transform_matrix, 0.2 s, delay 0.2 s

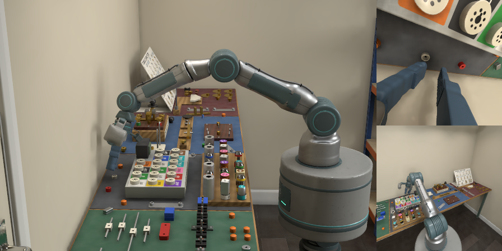R 813 -33 818, 31 30 -90, 5 94 33, 28. Base. Camera 744 1912 1626, -11 -94 -32, -99 12 -1
matrix: -0.949 0.050 0.311 0.813 0.147 0.944 0.297 -0.033 -0.279 0.327 -0.903 0.818; gripper: 0.028
base: 0.000 0.000 0.000

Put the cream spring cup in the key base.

matrix: -0.949 0.050 0.311 0.812 0.147 0.944 0.296 -0.048 -0.278 0.327 -0.903 0.804; gripper: 0.025
